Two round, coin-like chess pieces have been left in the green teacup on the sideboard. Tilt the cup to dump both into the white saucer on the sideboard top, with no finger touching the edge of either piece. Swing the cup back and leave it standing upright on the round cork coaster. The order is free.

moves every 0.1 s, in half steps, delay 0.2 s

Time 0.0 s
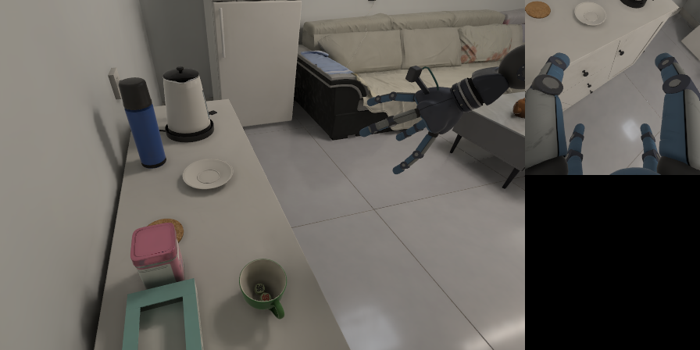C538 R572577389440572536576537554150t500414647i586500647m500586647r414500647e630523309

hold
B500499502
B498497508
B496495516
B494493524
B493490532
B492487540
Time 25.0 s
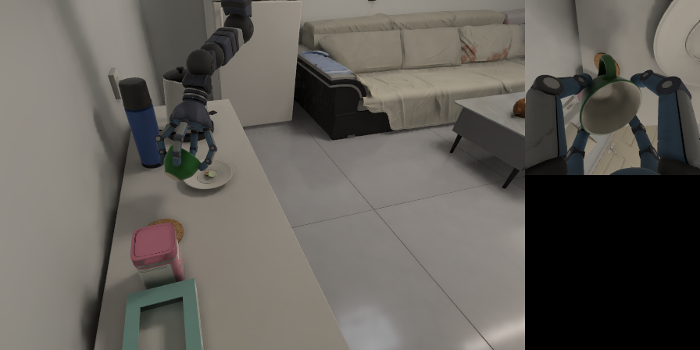C538 R452597385487575435599505485079t500450646i547499646m500544646r452499646e480542488

R492494473505528475500
R491494474505528475500
R491496474504528476500
R489496473504530476500
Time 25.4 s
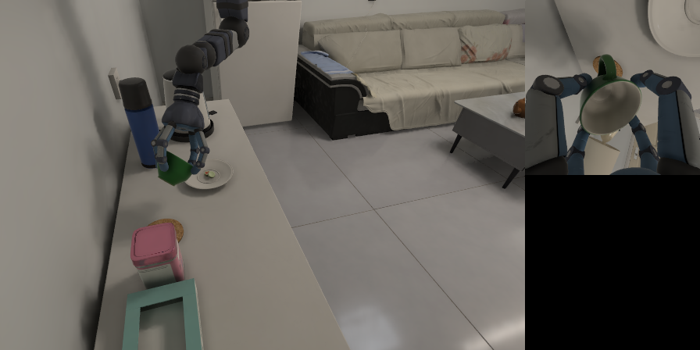C538 R450596380489580442593487465079t500450646i547499646m500544646r452499646e476543479

R491496474504532476500
R491496474501532477500
R492500476500530478500
R490500476500530478500
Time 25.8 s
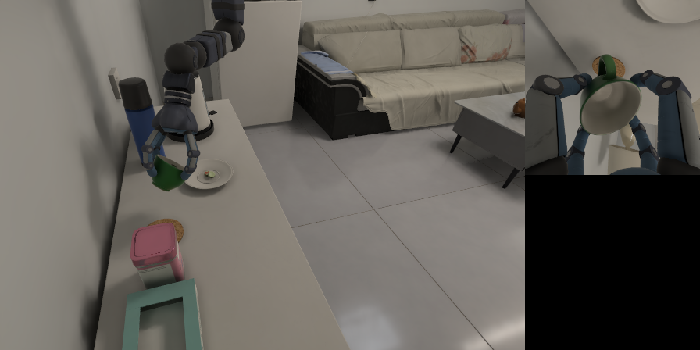C538 R448596374491584446578473444079t500450646i547499646m500544646r452499646e473543471

R491500474501532477500
R491502474503532478500
R491504477503532478500
R493504478503532478500
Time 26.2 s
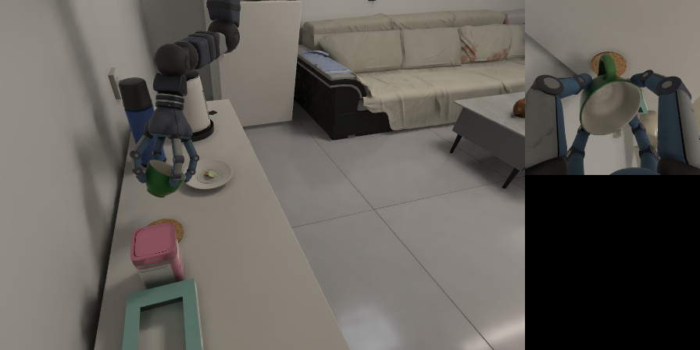C538 R446596368493586449554460426079t500450646i547499646m500544646r452499646e470542463

R492504480503532478500
R491506477503532478500
R492508480505532479500
R493508481505532479500
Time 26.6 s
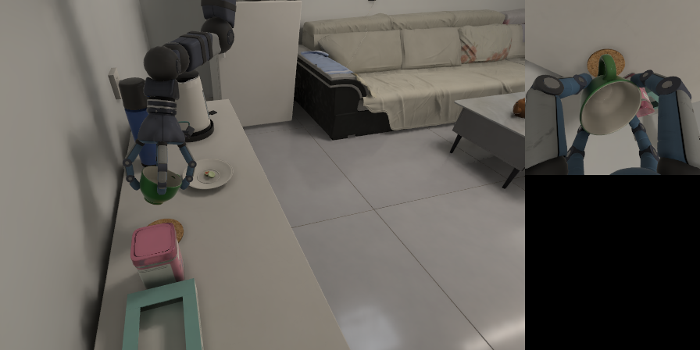C538 R444598364495588452531456416079t500450646i547499646m500544646r452499646e467540456

R494510484505530479500
R494512484505532479500
R494512484505532479500
R493514486505532479500
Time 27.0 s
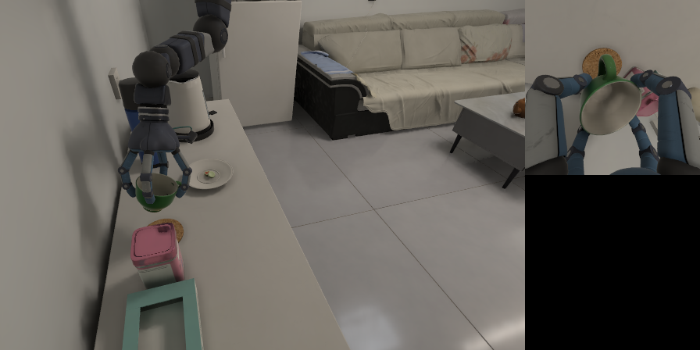C538 R443600360498590456503456410079t500450646i547499646m500544646r452499646e463538450

R492516487506530477500
R496522488506530477500
R495526487506528477500
R495532489503526478500
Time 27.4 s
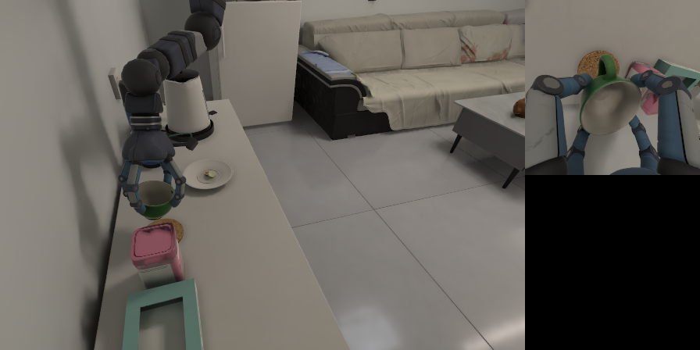C538 R442604357503591459474461411079t500450646i547499646m500544646r452499646e459535443

R494528491501518484500
R499522497499510490500
R500510500499504494500
hold
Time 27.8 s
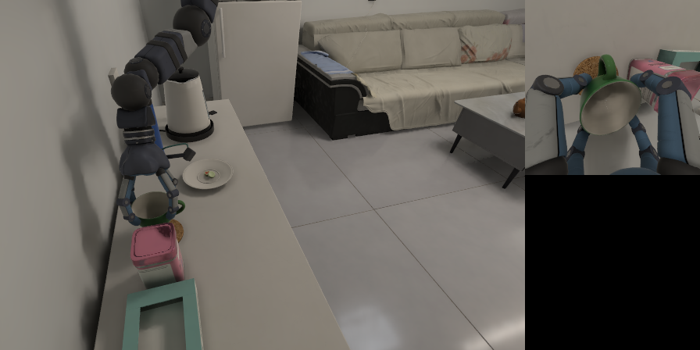C538 R441610355510591460455468417079t500450646i547499646m500544646r452499646e455531439

hold
hold
R500508500
R502516501
